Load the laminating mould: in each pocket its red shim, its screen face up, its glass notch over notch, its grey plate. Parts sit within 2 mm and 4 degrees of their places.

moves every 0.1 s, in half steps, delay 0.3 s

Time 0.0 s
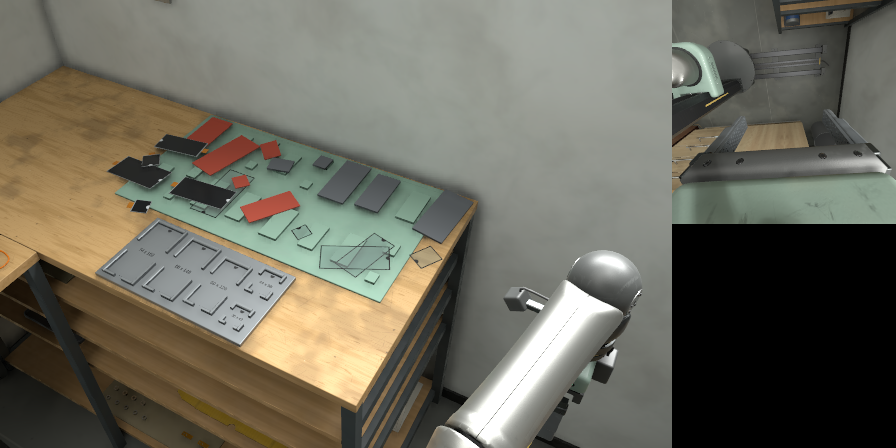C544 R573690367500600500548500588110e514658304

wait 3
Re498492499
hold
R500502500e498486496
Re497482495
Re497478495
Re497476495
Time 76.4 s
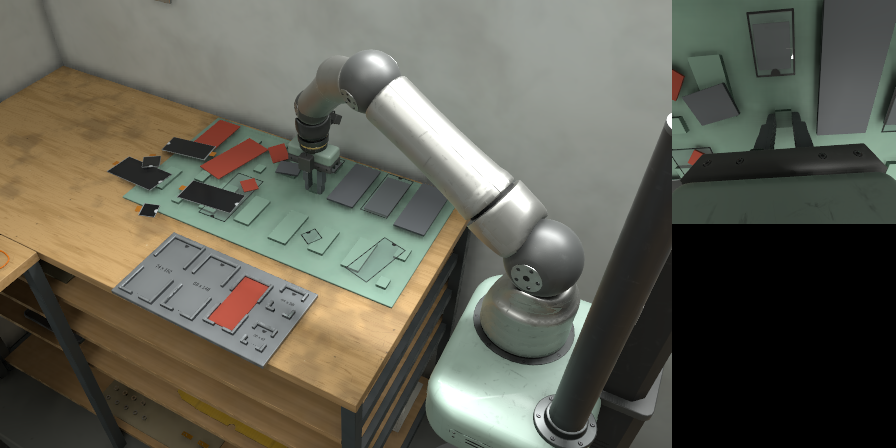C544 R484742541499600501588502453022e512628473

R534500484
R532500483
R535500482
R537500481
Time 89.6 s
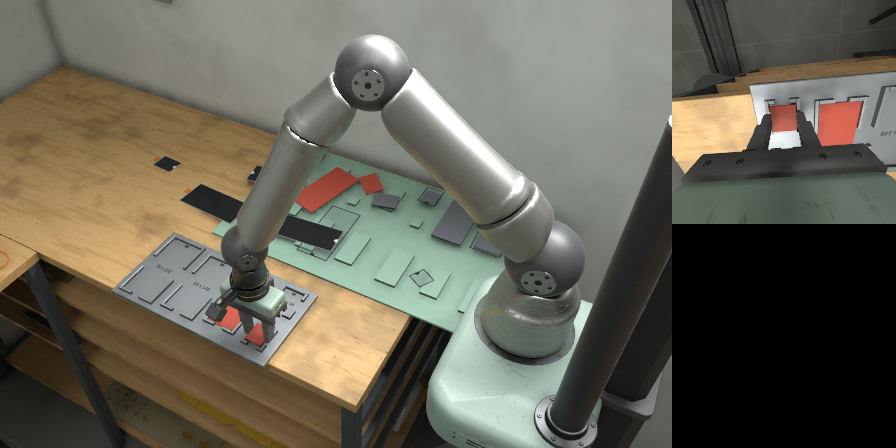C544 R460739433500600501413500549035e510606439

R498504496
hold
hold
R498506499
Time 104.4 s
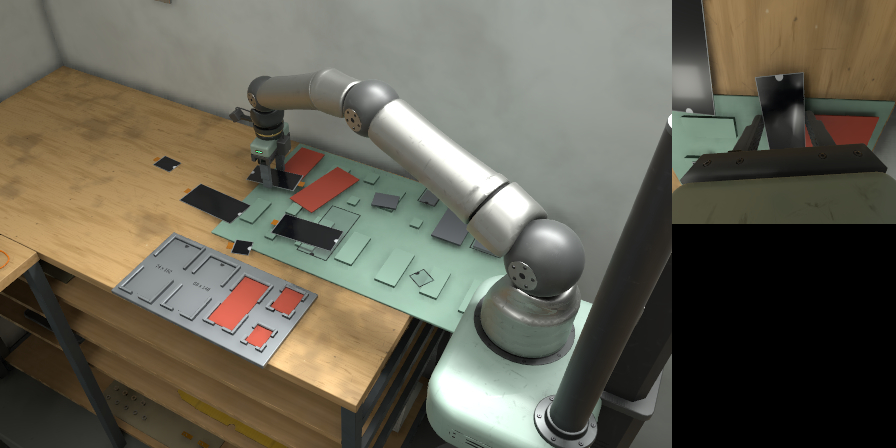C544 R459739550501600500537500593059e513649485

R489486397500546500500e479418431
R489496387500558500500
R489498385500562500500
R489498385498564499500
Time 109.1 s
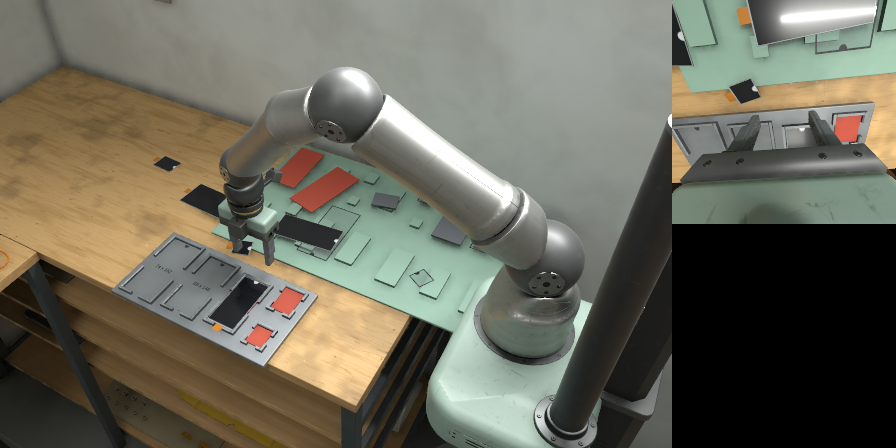C544 R455733482500600500587500451069e502613434

R525500614500500500504e503536565
R525498614
R525498614
R527498615
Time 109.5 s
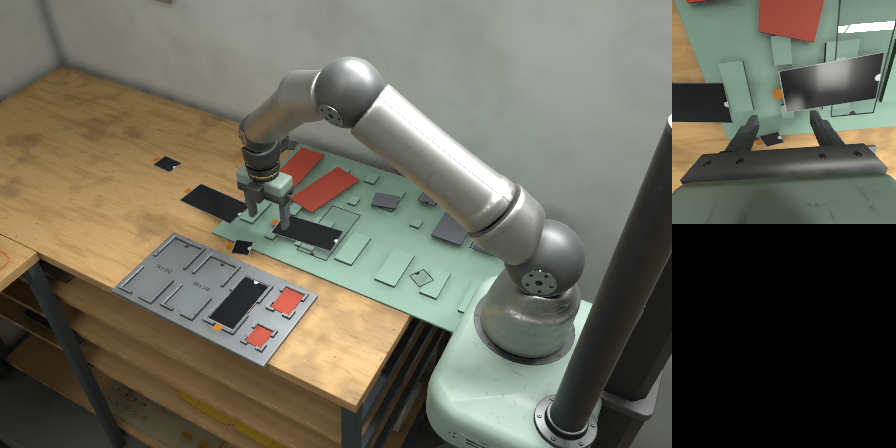C544 R461732507500600500587500451073e503619449

R524498616
R524498613
R525500608
R520500589
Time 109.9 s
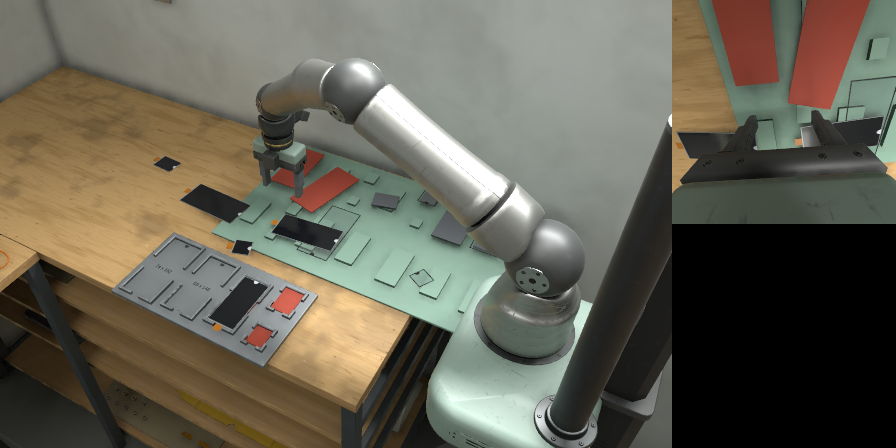C544 R467732533500600500587500451077e506628465

R515500564502498501500
R506498536
R502498520
R501500508
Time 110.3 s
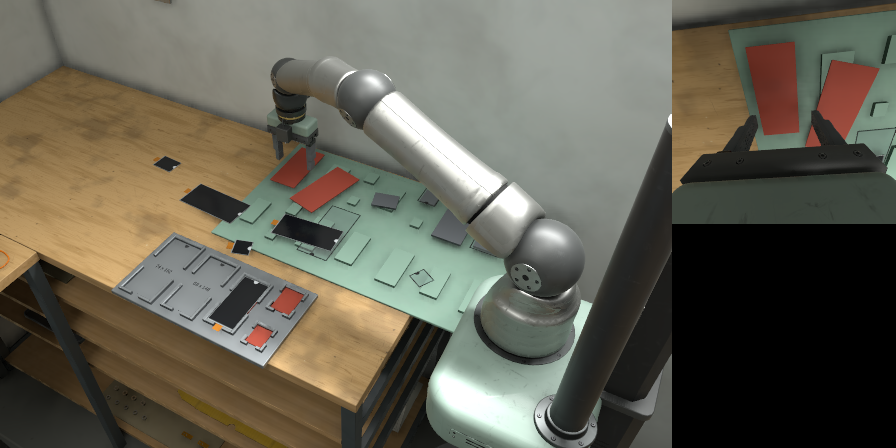C544 R472732556500600499587500451077e511643481

R500500503
hold
hold
R498518496
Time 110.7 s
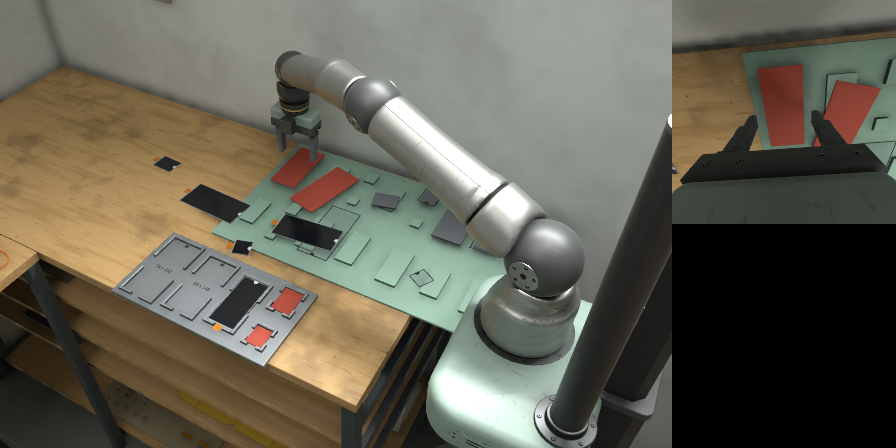C544 R473731562500600500587500452077e514647485

R497536495
R497538495
R498528496
R498518499
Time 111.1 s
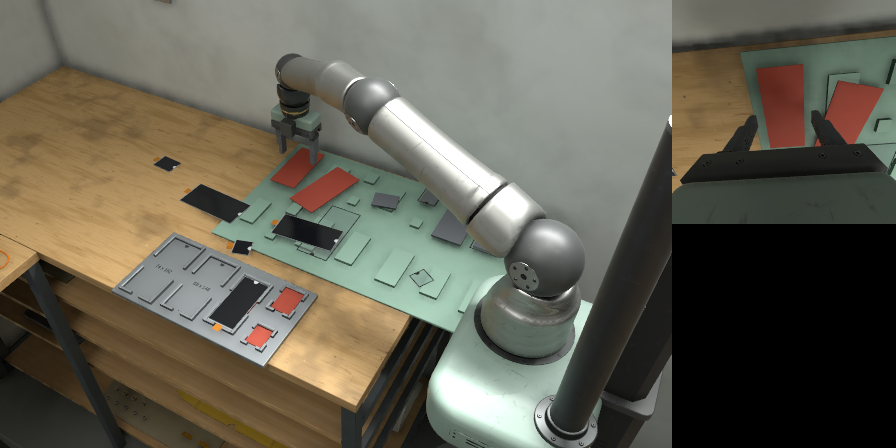C544 R473734561500600500587500452077e513648485

R499514502
hold
hold
R500500500500500500487
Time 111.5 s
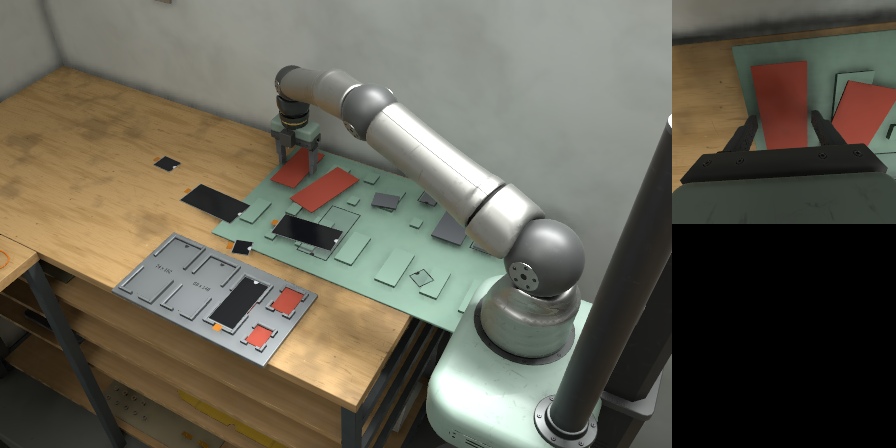C544 R472740561500600500588500452077e513651485

hold
hold
hold
hold
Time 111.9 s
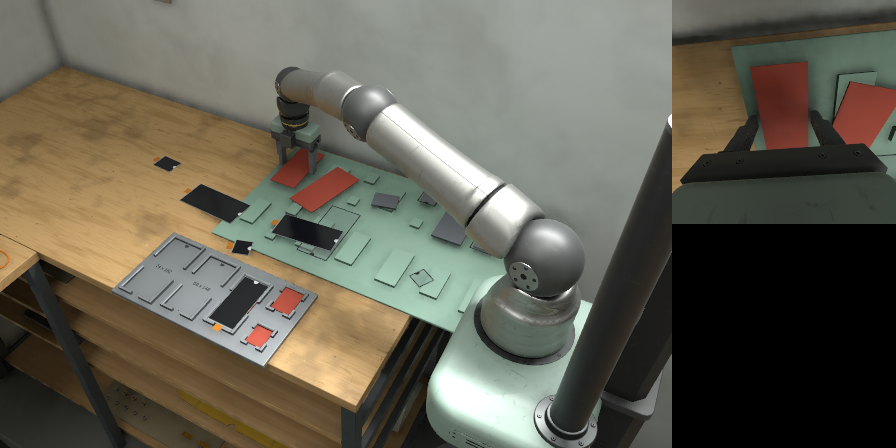C544 R472741561500600500587500452067e513652485

R500500500500500500495
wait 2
R498482496
R494468485
R479466454
R464474421
R452484398
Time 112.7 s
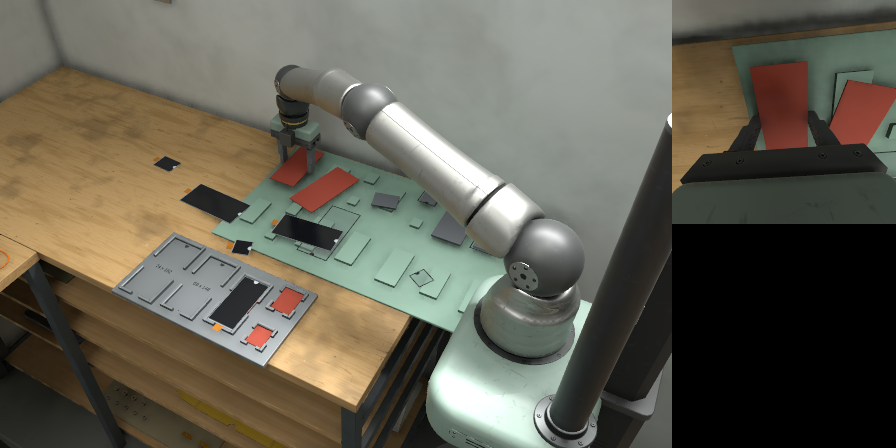C544 R472737559500600500587501452067e512649484

R450494388
R449498386
R449498386e467466424
R448500387498502499500
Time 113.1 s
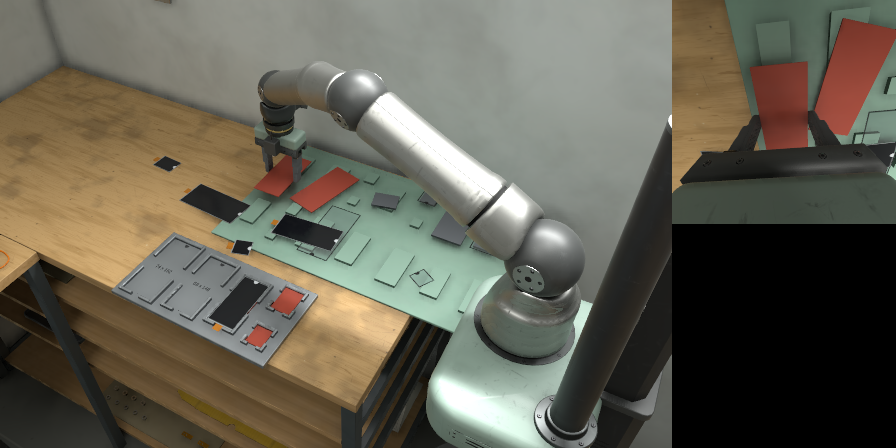C544 R463733542499600500587501452067e507638474

R446502386
R448500387
R448500384
R446498386
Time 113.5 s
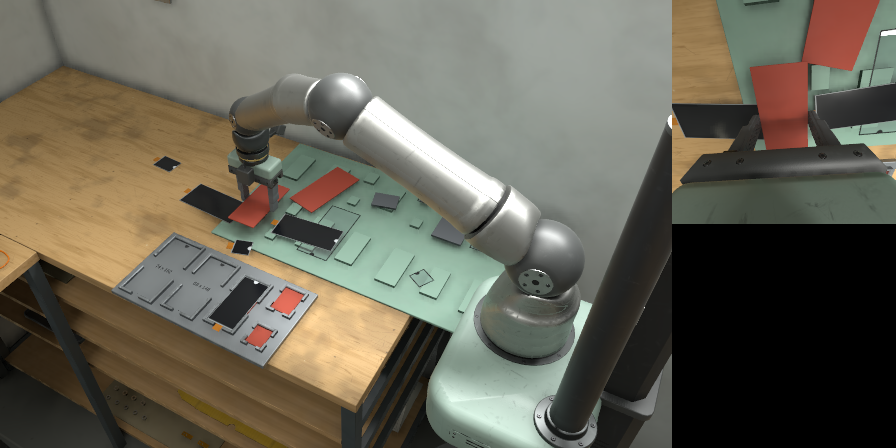C544 R452733516500600500587500451067e500629456

R448500387
R448500387
R450500391
R459504412
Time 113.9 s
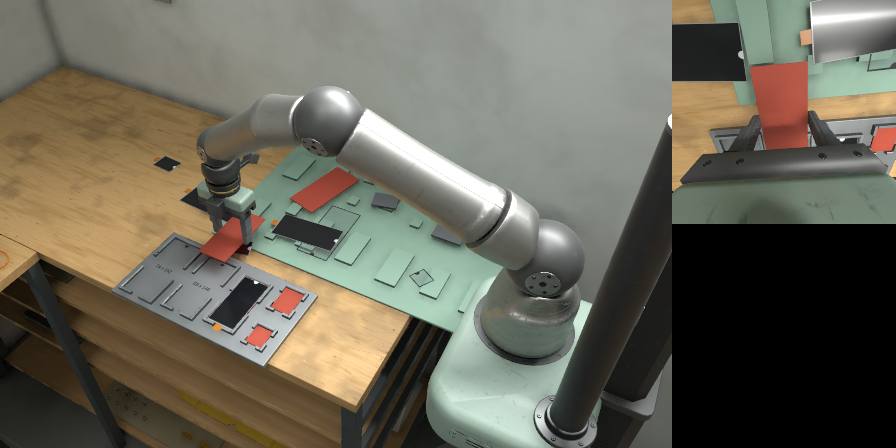C544 R440733491500600500587500451067e496626441

R469508433
R481508461
R492508481
R498506496
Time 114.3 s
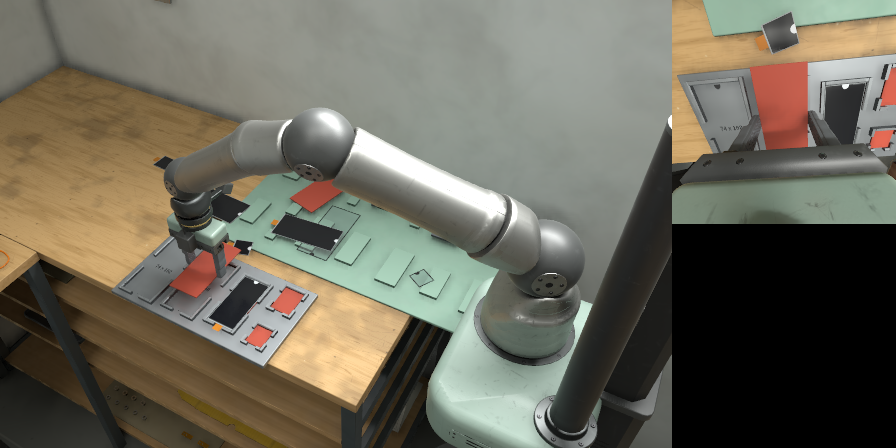C544 R430734469500600500587500451067e493626427

R498502499
hold
hold
hold
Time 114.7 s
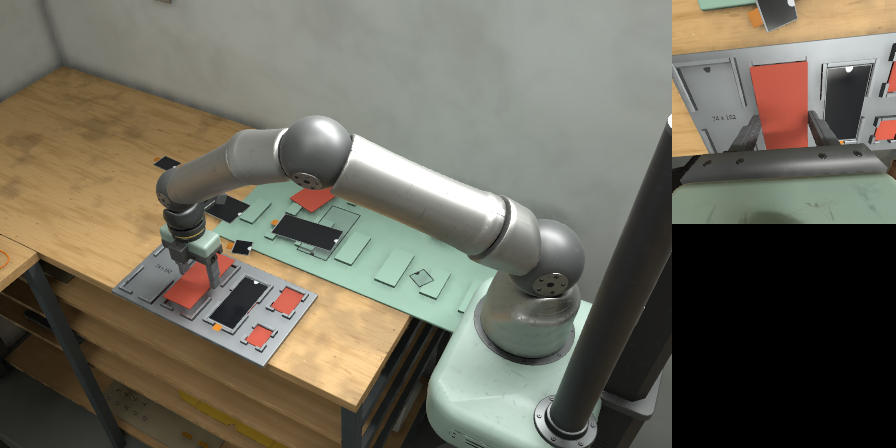C544 R428735465500600500587500451067e492627424

R500510500502500501500
R501522498503500500500
R501522498
R500516500
R500512500
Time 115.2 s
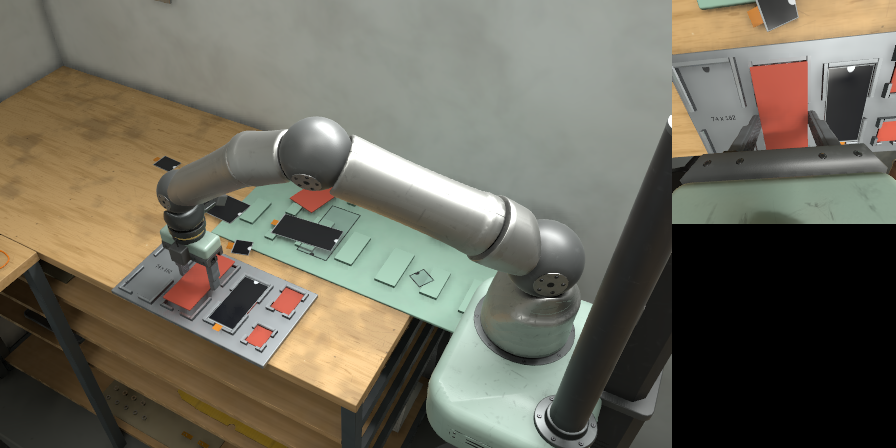C544 R428738465500600501587500451067e491628424

R500510500
hold
R500502500500500500510
R500500500500500500507
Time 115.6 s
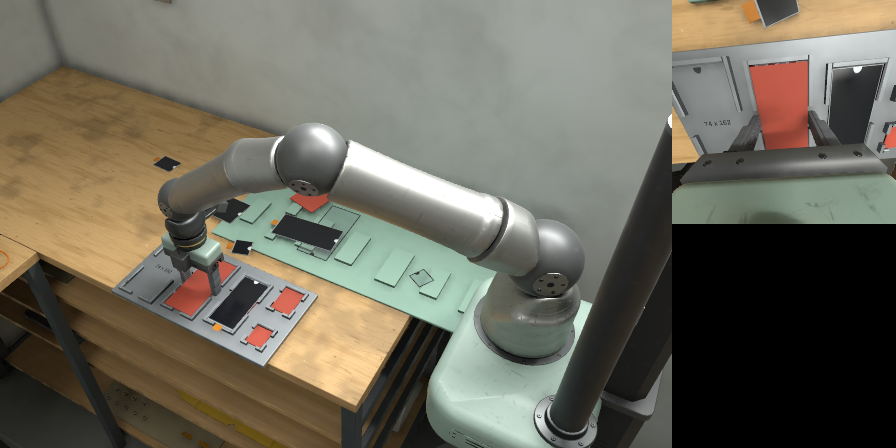C544 R428741465500600501587500451067e490630424

hold
hold
hold
hold
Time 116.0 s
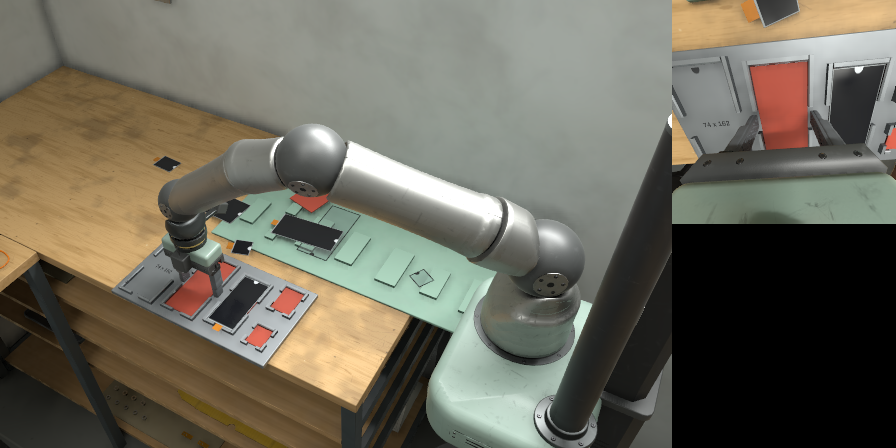C544 R428741465500600501587500451074e490630424

R502486501
R508470506500498500500
R531464523500486500500
R555466540500470500500
R572478554499444502500
R583490560497422500503
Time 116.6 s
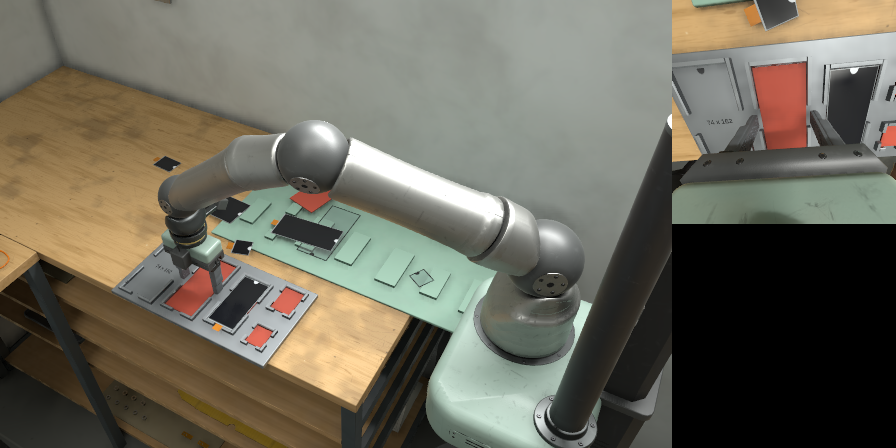C544 R428738465500600501587500451074e491628424

R587496564498416499500
R587496564500414500500
R587496564498414499500
R587496564498414499500
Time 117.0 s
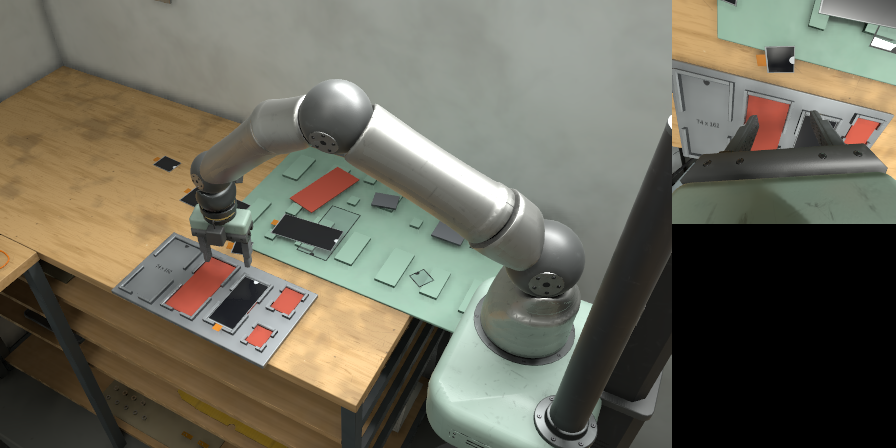C544 R446733478499600500600501498077e502614438

R584496562498416499500
R581496559500420497500
R566496549501434498500
R547498534500452500500
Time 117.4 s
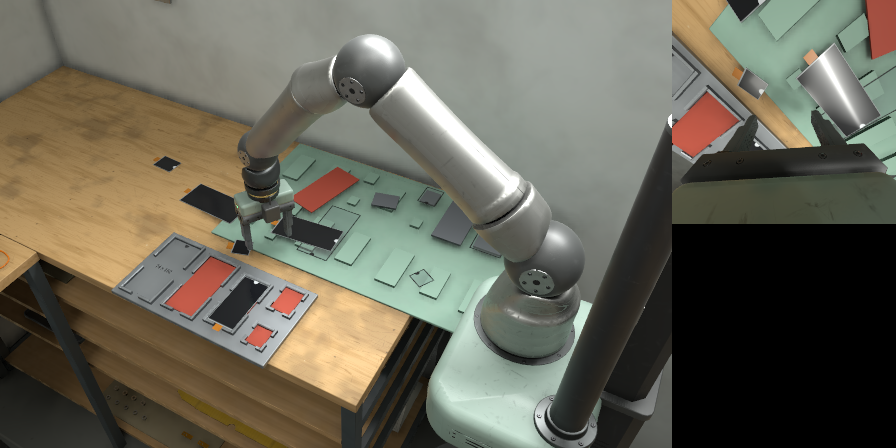C544 R463732491499600499585501553077e512609449

R528498520500472500500
R515500510498486499500
R505500504
hold
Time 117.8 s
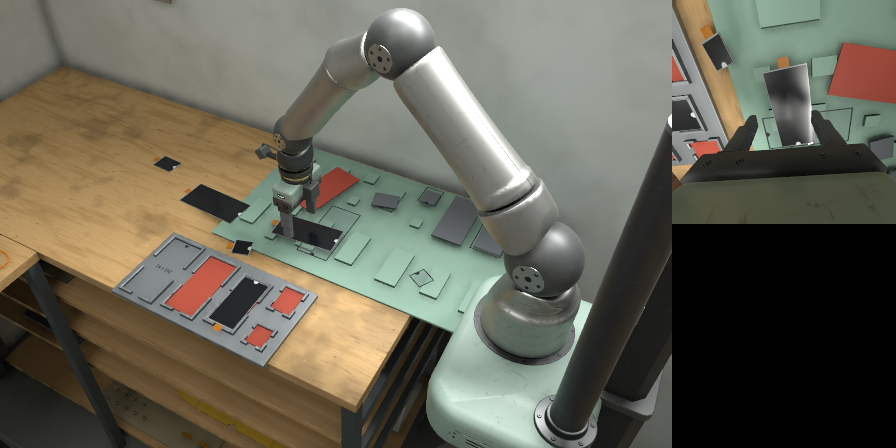C544 R478731501500600499548500588077e522605460

hold
hold
R502518501
R503536503
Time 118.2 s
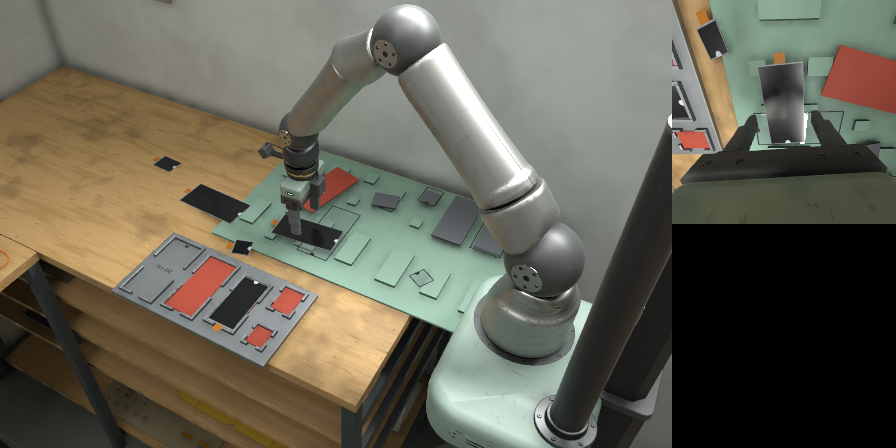C544 R480731503501600499542501591077e523605461

R502538501501498498500
R500530500
R500520500502500501500
R500512500
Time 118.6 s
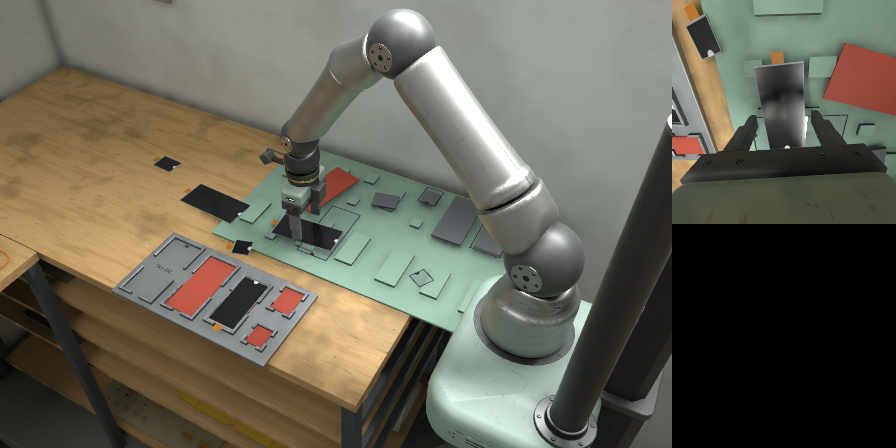C544 R480737503502600499542500591077e521609463

R501504498
R500502500
hold
R500500500500500500487
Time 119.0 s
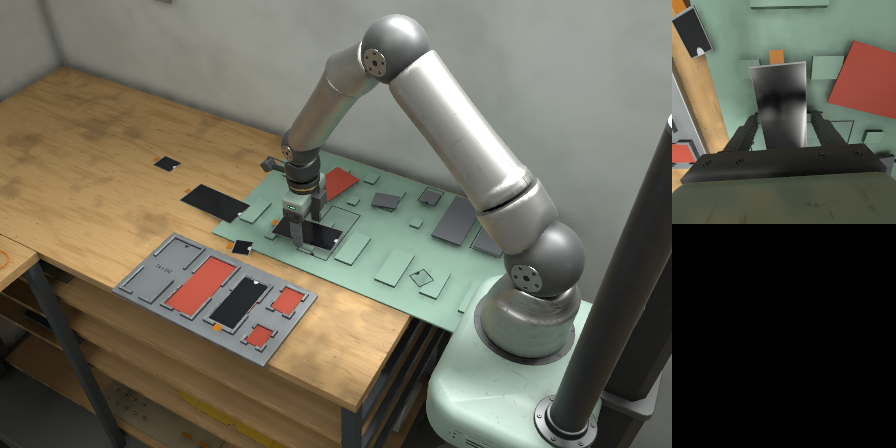C544 R480740503501600500542500591077e520610464

hold
hold
hold
hold
R500500500500500500495
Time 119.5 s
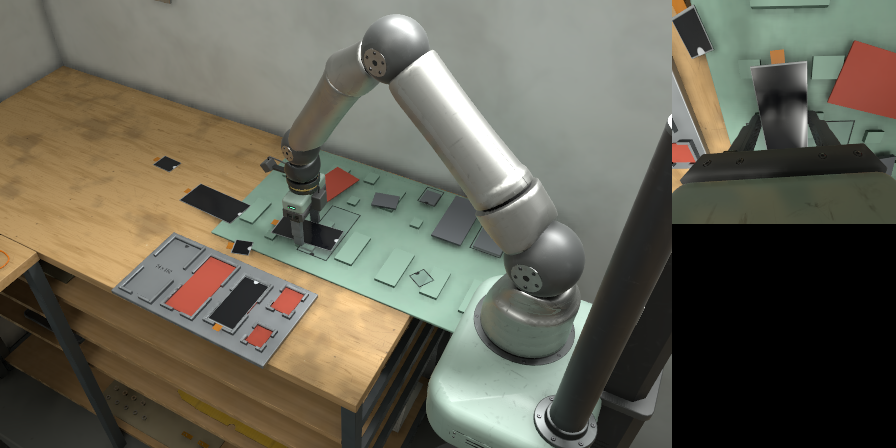C544 R480740503501600500542500591067e520610464

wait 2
R497484497
R486468491500496500500e499484479
R457466470500476500500
R427474447500452500500
R408486432500428500500
R402496427500412500500
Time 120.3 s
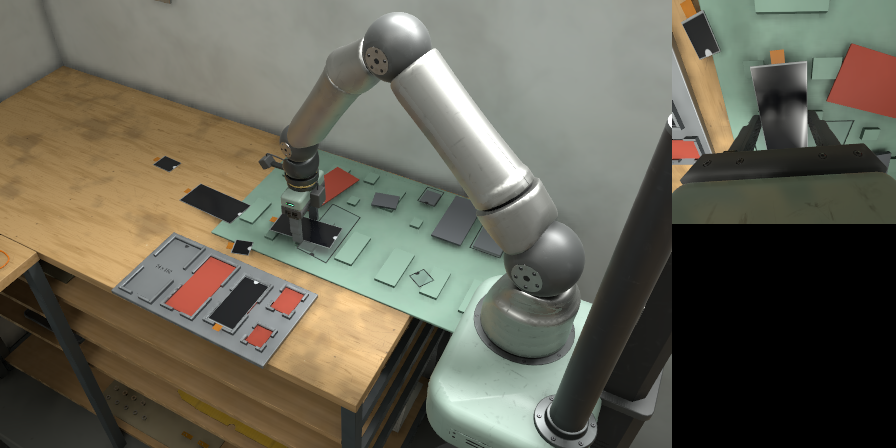C544 R479737502501600500541500591067e520608462

R398500426499408502500
R396500425499406502500
R398500426500406503500
R401502426500410503500
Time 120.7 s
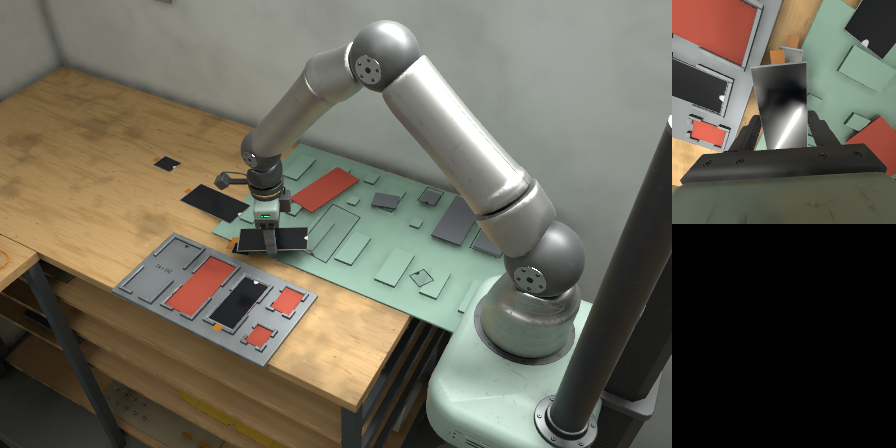C544 R457733486501600500481500598067e513612456

R417506440499430502500
R440508456499452502500
R466508475499474502500
R485508487
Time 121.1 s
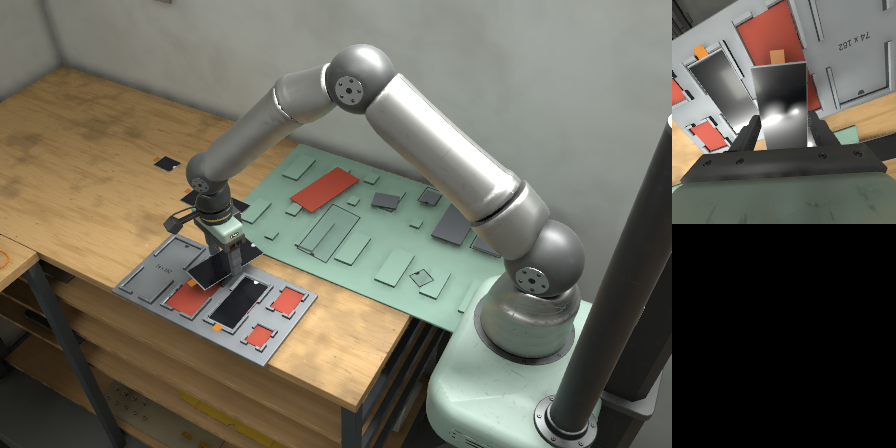C544 R435733470500600500422500563067e504621454

R493506496
hold
R500500500
hold
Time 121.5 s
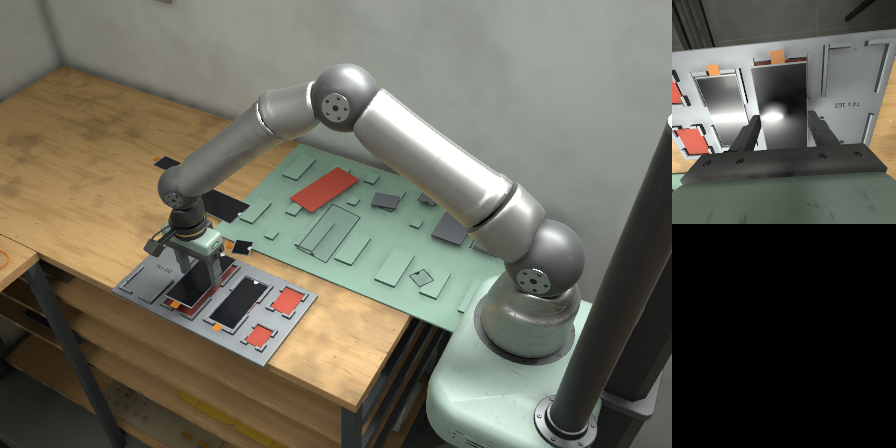C544 R428735465500600499413500549067e501624454

hold
R500514500
R498526499499500502500
R498524499
R500516500
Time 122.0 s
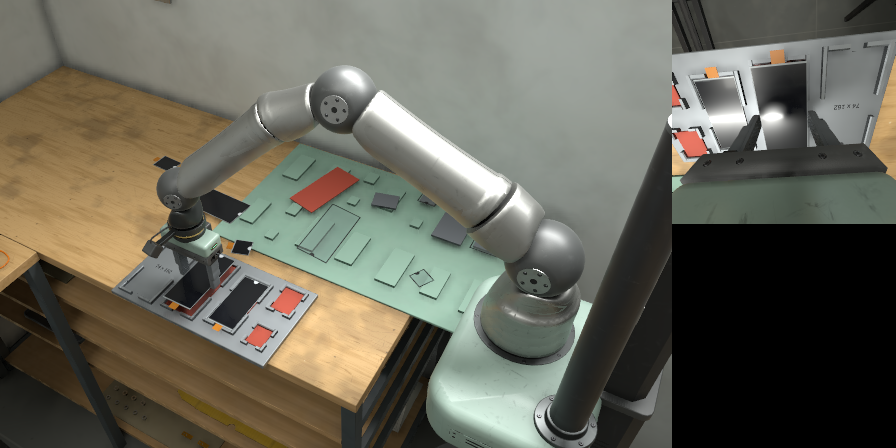C544 R428736465500600499413500549067e501625454

hold
R500502500500500500510
R500500500500500500507
hold
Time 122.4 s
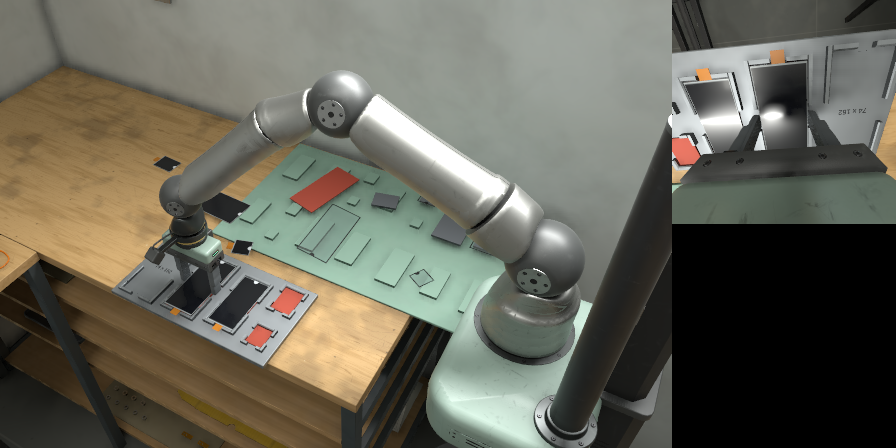C544 R428740465499600499413500549067e500628454

hold
hold
hold
R500486503
